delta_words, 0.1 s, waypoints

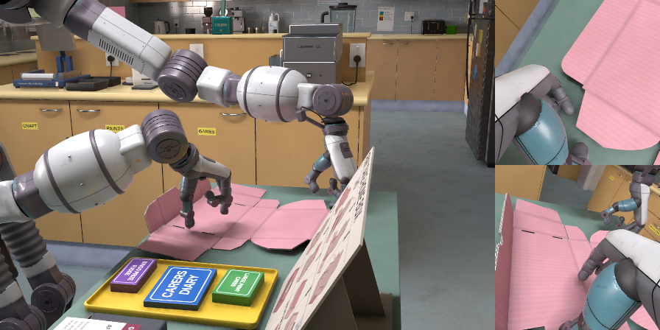R -97 445 1239, -3 98 17, 78 -8 62, 49, tips 21 10 154, 22 104 155, 9 55 92. L 181 470 1391, -36 89 27, -59 -44 67, 29, tips 24 -24 133, 25 -92 135, 8 -54 93. Base. Camera 1269, 0 26 97, 100 2 0

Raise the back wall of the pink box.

R left 10 near 20 tipaway 3 cw 8 tipleft 2 open 4t500498500i500505500m501500500 L down 2 away 1 ccw 1 close 1t500499500i500500500m500499500 B500500500
